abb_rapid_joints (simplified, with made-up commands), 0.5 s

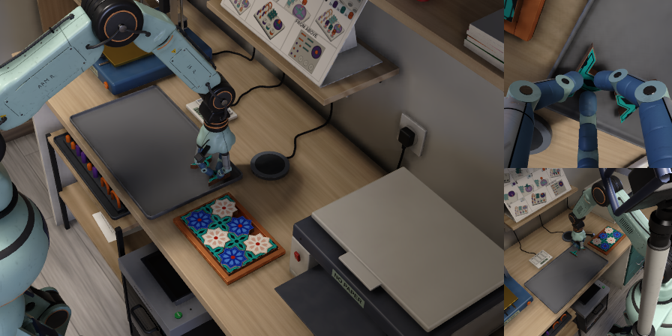R joints 6 46 93 1 34 -99, 523 -64 31, 0 0 -100, -3 100 0, 13, tips 0 -14 147, 13 8 147, -12 7 147. Torso joints 288. Base. Camera -239 -1265 1372, 43 59 -68, 82 -57 3
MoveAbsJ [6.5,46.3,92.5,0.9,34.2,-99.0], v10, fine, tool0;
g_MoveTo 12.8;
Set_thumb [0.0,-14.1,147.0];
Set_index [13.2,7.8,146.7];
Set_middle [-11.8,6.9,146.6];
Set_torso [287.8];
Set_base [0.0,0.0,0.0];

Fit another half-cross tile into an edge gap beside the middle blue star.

MoveAbsJ [6.6,43.9,93.1,1.0,36.0,-99.2], v50, fine, tool0;
g_MoveTo 0.0;
Set_thumb [0.0,-6.6,143.9];
Set_index [5.5,2.7,142.5];
Set_middle [-5.6,2.7,142.9];
Set_base [-0.1,0.1,0.0];
